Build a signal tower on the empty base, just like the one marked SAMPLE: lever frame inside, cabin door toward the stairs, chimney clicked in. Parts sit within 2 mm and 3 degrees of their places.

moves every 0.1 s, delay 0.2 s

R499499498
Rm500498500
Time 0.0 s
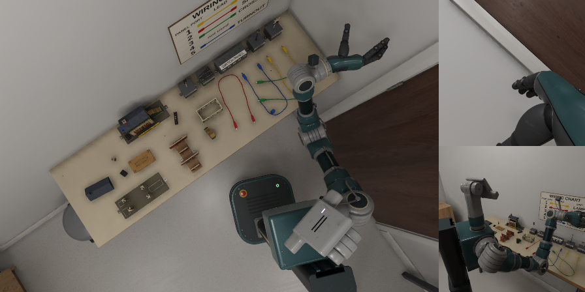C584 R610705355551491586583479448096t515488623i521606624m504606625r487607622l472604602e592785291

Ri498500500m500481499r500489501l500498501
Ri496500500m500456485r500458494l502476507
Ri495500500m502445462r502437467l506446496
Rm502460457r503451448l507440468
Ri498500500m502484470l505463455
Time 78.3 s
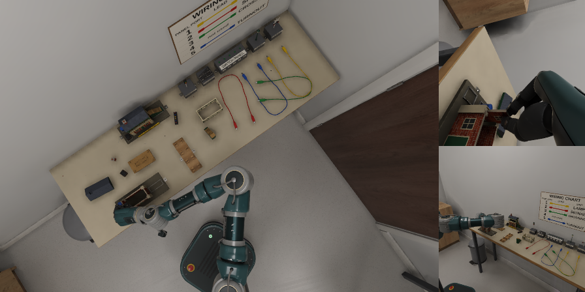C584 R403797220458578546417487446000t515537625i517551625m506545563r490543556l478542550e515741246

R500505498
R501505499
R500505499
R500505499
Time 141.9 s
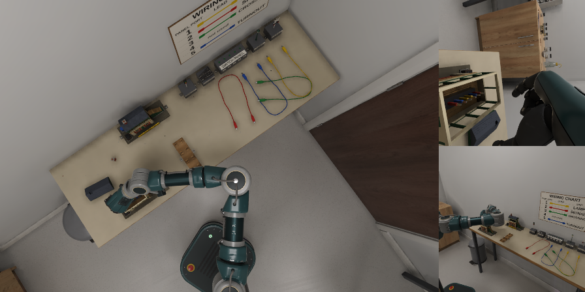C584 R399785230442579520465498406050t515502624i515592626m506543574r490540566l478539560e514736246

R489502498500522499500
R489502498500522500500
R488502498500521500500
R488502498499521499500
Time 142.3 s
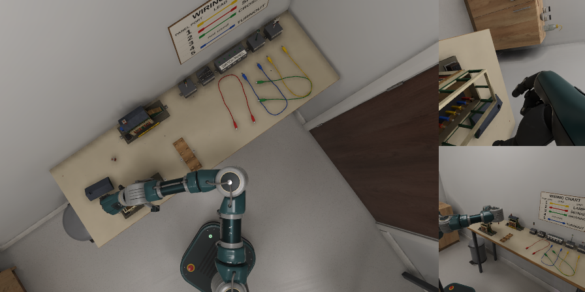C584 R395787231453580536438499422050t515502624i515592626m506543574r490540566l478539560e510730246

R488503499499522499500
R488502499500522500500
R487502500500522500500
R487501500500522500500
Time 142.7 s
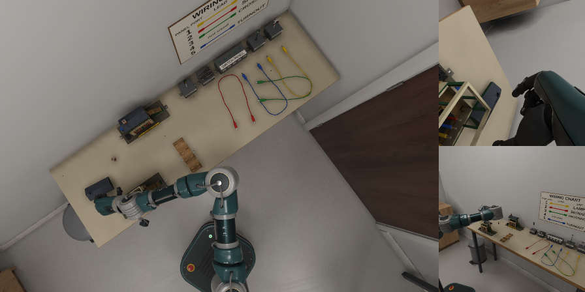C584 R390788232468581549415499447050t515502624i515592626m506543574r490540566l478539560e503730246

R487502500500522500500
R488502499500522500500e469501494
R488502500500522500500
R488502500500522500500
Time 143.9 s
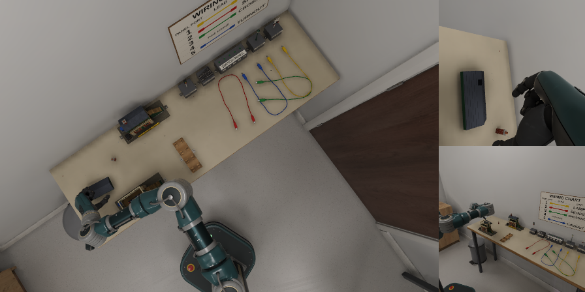C584 R376792234520583552408499538050t515502624i515592626m506543574r490540566l478539560e465735236

R488503501500521501500
R488502502500521501500
R489503502500521501500
R489506501500519500500
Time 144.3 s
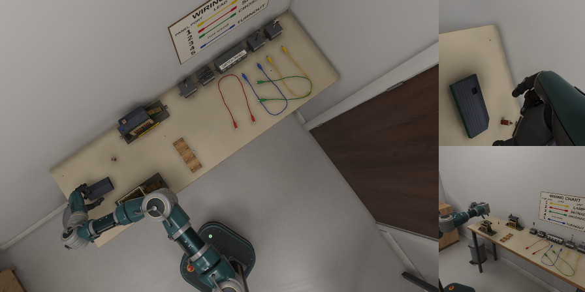C584 R371793235534584542424499564050t515502624i515592626m506543574r490540566l478539560e453737227

R490509501500517500500
R493514501500515501500
R495518501500512501500
R497520500501508500500
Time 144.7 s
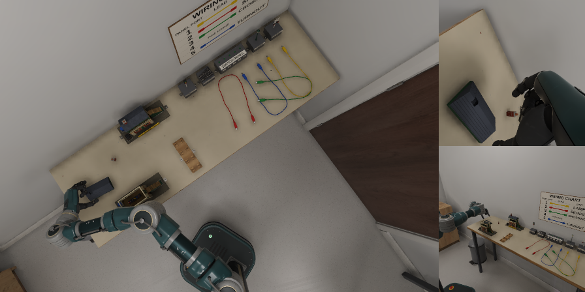C584 R367795235544584532441500581050t515502624i515592626m506543574r490540566l478539560e443741217

R498517499501504500500
R499512499
hold
hold
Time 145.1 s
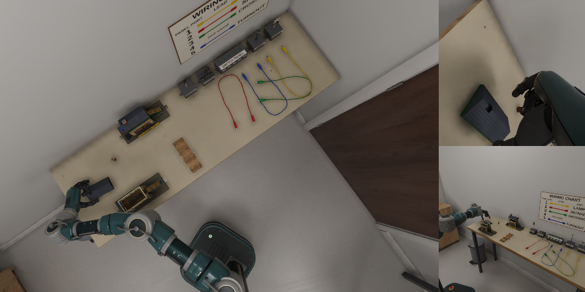C584 R366803235547584526453499588050t515502624i515592626m506543574r490540566l478539560e437746210

R501499498
hold
R502502499
R503506499501501501500
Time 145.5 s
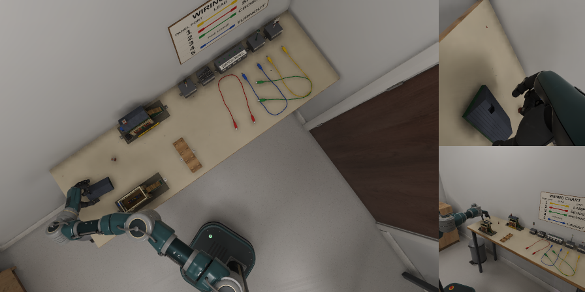C584 R366805236547584526452499588050t515502624i515592626m506543574r490540566l478539560e437747210

R504511500e499504499
R505514501
R505514501
R505513500
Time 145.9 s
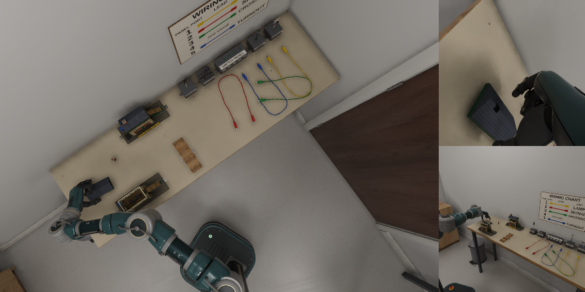C584 R367808236546585527453498588050t515502624i515592626m506543574r490540566l478539560e438748210

R504510500t500501500
R503507500501500500500t500508501i500494501m500500499r500500499l501500499
R502505500t500503500i500498500m500500501r500500501l501500500
Rt501504500i500496500m500500501r500501500
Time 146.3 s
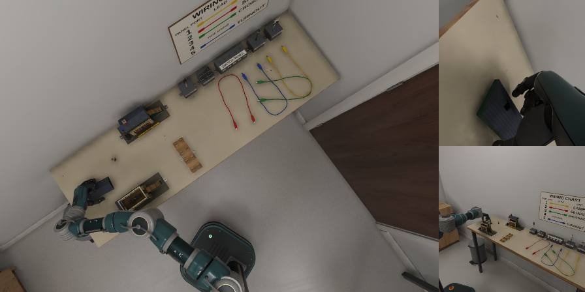C584 R368813237546585527453498588050t515503624i515592626m506543574r490540566l478539560e439751211

Rt501512500i501489500m500500498r500501498l500500498
Rt501522498i501479498m500500497r500500497
Rt502519498i501483498m500500497r500500497l501500497
Rt502521497i501480497m500500497r500500497l501501498
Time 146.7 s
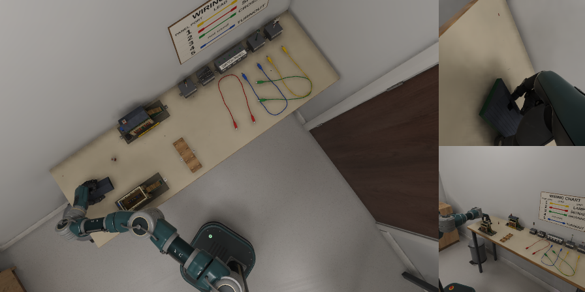C584 R368814237546584527453497588040t514509625i515585626m506544574r490541565l479539559e439751211

Rm500500497r500500497l501501498
Rt502524496i502476496m500500497r500500497l500500498
Rm500500497r500500497l500500498
Rm500500497l500500498
Rm500500497r500501497l500501498
hold
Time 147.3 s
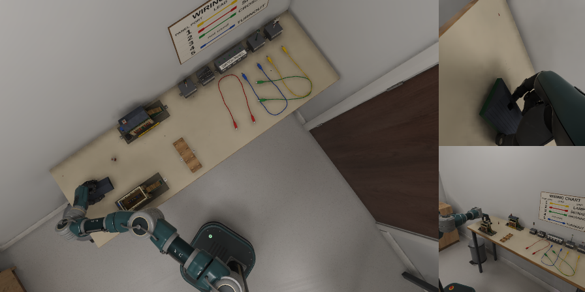C584 R368814237546584527453498588035t514513625i515582626m506544567r490540559l479540554e439751211

Rm500501498l500501498
R501500499
Rm500501498r500501499
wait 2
R501492499
R502483499
R505472498
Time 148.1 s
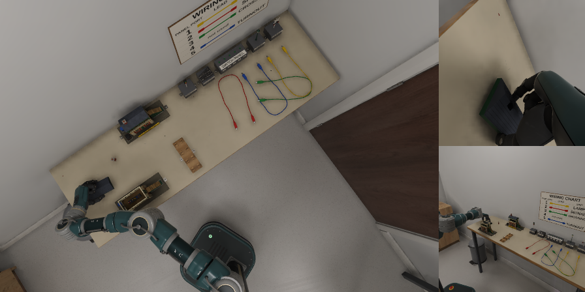C584 R368814237546584527453498588035t514513625i515582626m506545563r490542556l478541551e439751211

R509466496
R517460495500499500500e516475521
R525458493500498500500
R533459492500497500500
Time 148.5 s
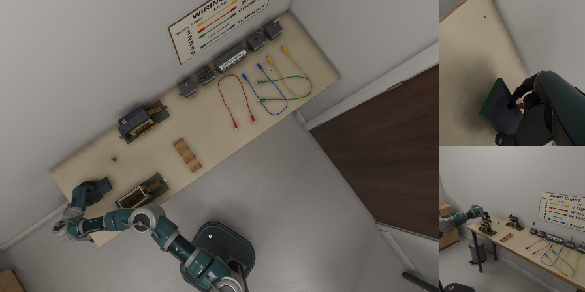C584 R370805236546585527453497588035t514513625i515582626m506545563r490542556l478541551e441746215

R538462490500497499500
R542466489500497499500e532475525
R544469488499497499500e531463520
R545474488499497499500e531456515
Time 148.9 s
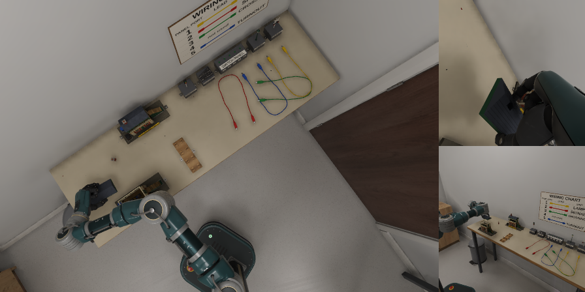C584 R383788234544585529449496586035t514513625i515582626m506545563r490542556l478541551e452736227

R544479488500497499500e531457511
R541491489500497499500e527465507
R535502491499498499500e521474504
R524513493499499499500e512490503
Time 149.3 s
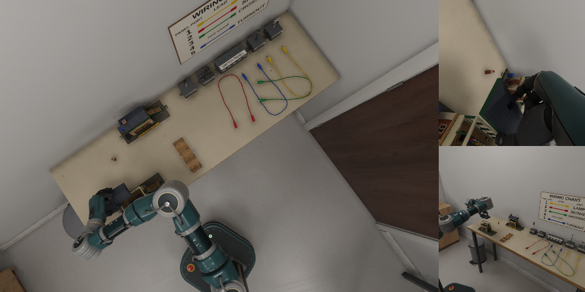C584 R399779230543585531445496584035t514513625i515582626m506545563r490542556l478541551e466720234

R513518495e504503503
R506518497e499508502
R502514498
R501507498
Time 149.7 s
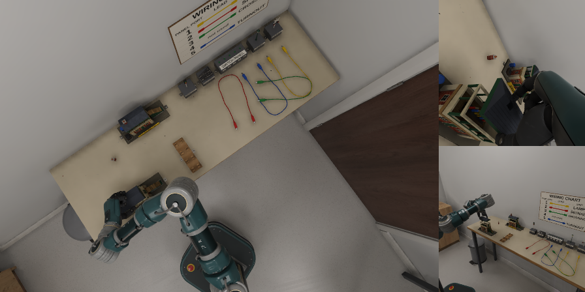C584 R412782227542585533443497582035t514513625i515582626m506545563r490542556l478541551e471715235

hold
hold
R500500499500499500500
R499501499
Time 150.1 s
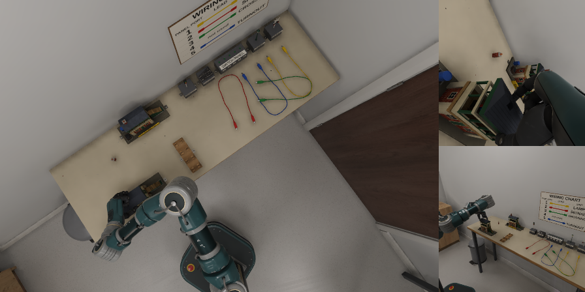C584 R412785227542585532443497582035t514513625i515582626m506545563r490542556l478541551e471716235

R499503500
R500504499
R500505499
R500505499
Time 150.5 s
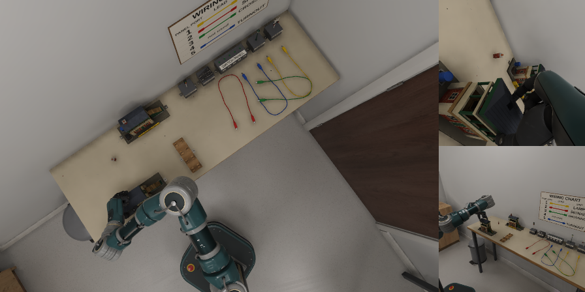C584 R412787227542585533442497582035t514513625i515582626m506545563r490542556l478541551e471717236

R500505500
hold
Rt501524496r499501499
hold
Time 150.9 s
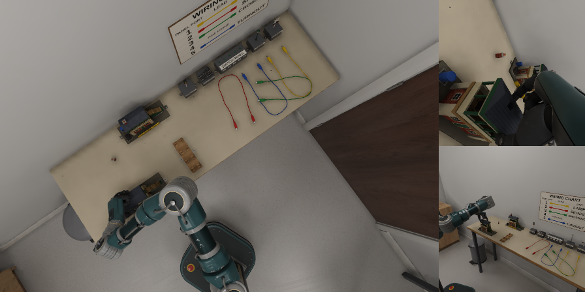C584 R412789228542585533442497582035t514513625i515582626m506545563r490542556l478541551e470718236

hold
Rt500512499i501488499
Rt501500500i500499500r501500500
Rt500499500i500501500
Rt500499500i500501500
Rt500499500i500502500
Rt500498500i500502500
Rt501492500i500507500m500499504r499498504l500499503
Rt501493500i500505500m500499506r499499503
Rt501496500m500500506r500498507l501498504
